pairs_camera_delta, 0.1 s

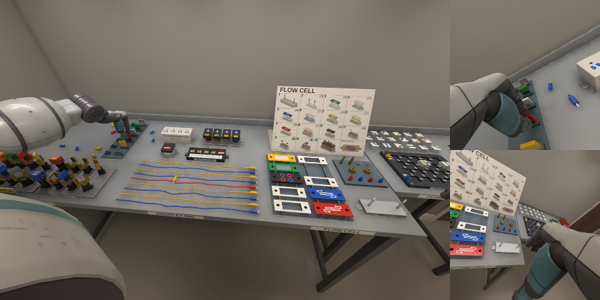R 480 140 359, 0 76 64, 59 -52 62, 119, tips 21 -14 152, 30 130 154, 6 130 155. L -490 -78 884, -1 71 71, 6 71 -70, 0, tips 21 -45 154, 25 -68 156, 8 -55 93. Base. Head 36 40. Camera 561, 0 -77 -64

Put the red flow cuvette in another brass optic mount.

R: position x=+0 y=+0 z=+0 thumb thumb_x=+0 thumb_y=+0 thumb_z=+0 | L: position x=-1 y=-10 z=-8 thumb thumb_x=+1 thumb_y=-8 thumb_z=-3 index index_x=+1 index_y=+9 index_z=-4 middle middle_x=+0 middle_y=+1 middle_z=-4 | base forward=+0 left=+0 turn_left=+0.0
